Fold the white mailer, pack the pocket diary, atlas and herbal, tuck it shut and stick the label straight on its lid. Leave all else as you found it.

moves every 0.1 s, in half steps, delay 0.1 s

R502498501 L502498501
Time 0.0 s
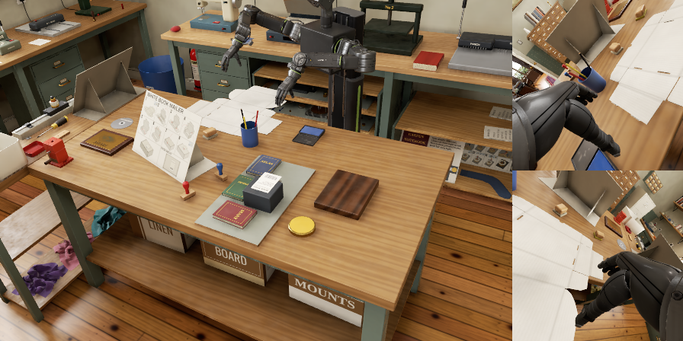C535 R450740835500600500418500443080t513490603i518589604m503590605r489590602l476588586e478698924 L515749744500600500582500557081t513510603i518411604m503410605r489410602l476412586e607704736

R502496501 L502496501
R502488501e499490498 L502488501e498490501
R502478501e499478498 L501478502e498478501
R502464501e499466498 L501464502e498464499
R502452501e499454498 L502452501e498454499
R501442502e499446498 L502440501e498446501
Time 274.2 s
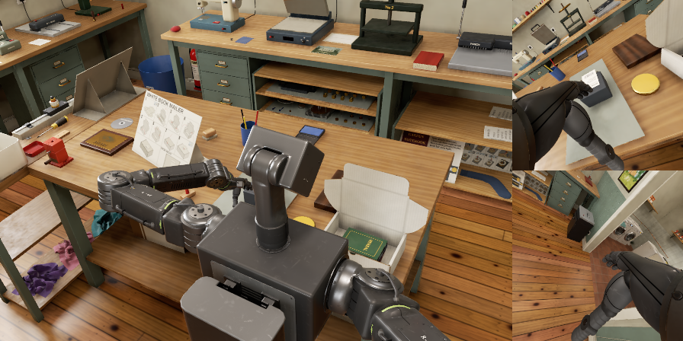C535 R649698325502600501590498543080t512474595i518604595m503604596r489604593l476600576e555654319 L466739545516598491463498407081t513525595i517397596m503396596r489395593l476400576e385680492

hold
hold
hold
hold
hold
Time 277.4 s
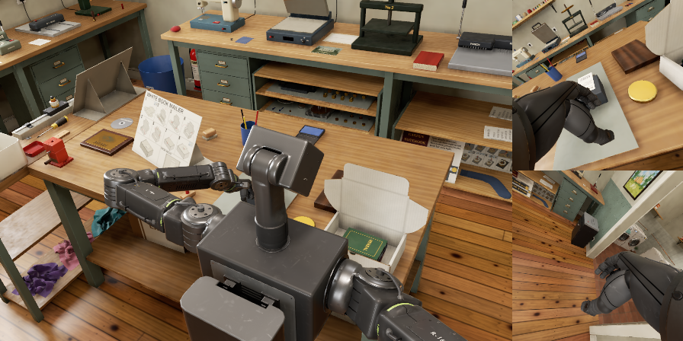C535 R659703348502600504587496549052t513508605i517572606m504572605r489573602l478572593e567654324 L475743546526596490465499406045t513489605i517432605m503432605r489432602l477432592e390681498

R536526644506486498500t500510500i500496500m500498500 L555524506496494478500i500503500l500501500
R529524643508486498500t500502500i500499500l499502499 L557524504496494478500t500491499i500506499m500503499
R525524644508484498500t500498500 L558522501496494478500t500498500i500502500m500501500
R521522645508484498500 L558522499496494476500t500501500i500499500
R515522645508484498500l499503499 L559520495498494476500
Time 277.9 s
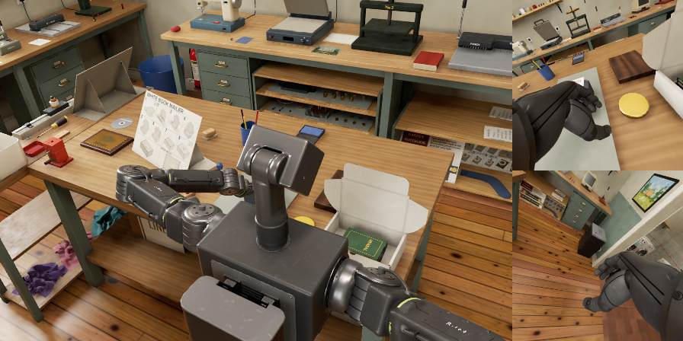C535 R666709376502600508581494558046t513511605i517570606m504570605r489570602l477569593e580656331 L487747548539591489469502405035t513484604i517437605m503435605r489434602l477433592e396684504

R511520646508484498500 L558518493498494476500
R504518648508484498500 L560516491498494476500
R497516648508484498500 L559514489495492474500
R491516647508484498500 L559514487495492474500
R487514646510484497500 L559512487495492474500
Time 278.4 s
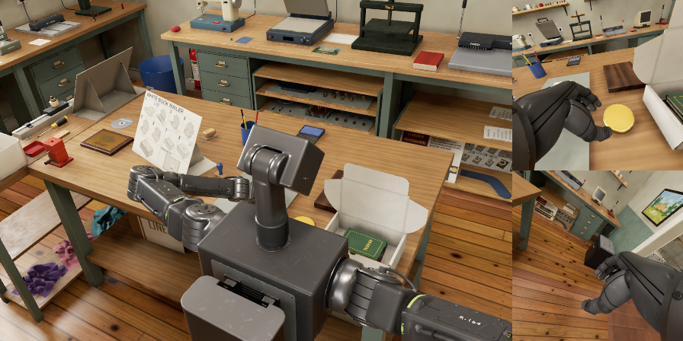C535 R668713405502599512575491566048t512509605i517570606m504570605r489570602l477569593e593662341 L499751546554583489474504404040t513487605i517435605m503435605r489434602l477433592e402689509

R480514646510484497500 L558510485496494476500
R476512645510484497500 L559508480496494476500
R470508644508484498500 L558506478497494474500e532538512
R463506642508482498500 L558504478497492474500
R456504642508482498500 L558502478497492474500
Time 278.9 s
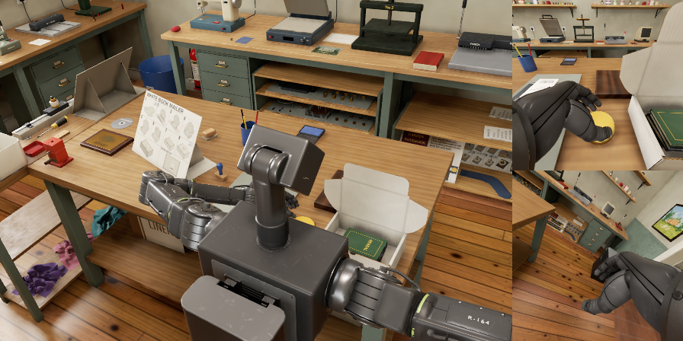C535 R665715435501598517567486573048t513509605i517570606m504570605r489570602l477569593e603677353 L512752543568573489479505402040t513487605i517435605m503435605r489434602l477433592e408696511

R452502641508482498500 L558500477495492474500
R448500640508484498500 L557498475495492474500
R441498637510484497500 L557498475495494474500
R437496637510484497500 L557496473496494476500
R432496634508482498500 L555494473496494476500
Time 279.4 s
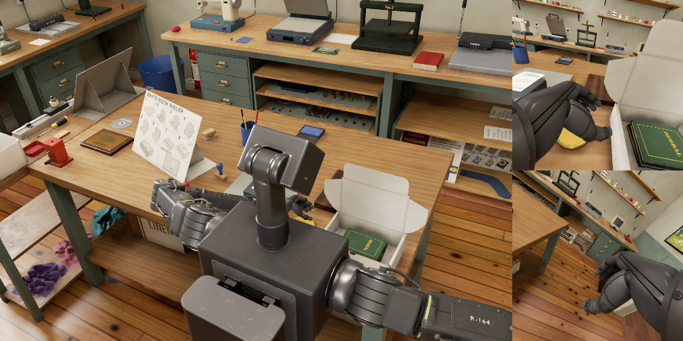C535 R656716462500598522558482580048t513509605i517570606m504570605r489570602l477569593e609691370 L524752539579560491485505401040t513487605i517435605m503435605r489434602l477433592e415706511

R427494631508482498500 L555492473496492476500
R422492628508482498500 L555490473498492476500
R419490627508484498500 L555488473498492476500
R415488624508484498500 L555486473498494476500e540564479
R412488622508484498500 L555484473496494476500e542570470
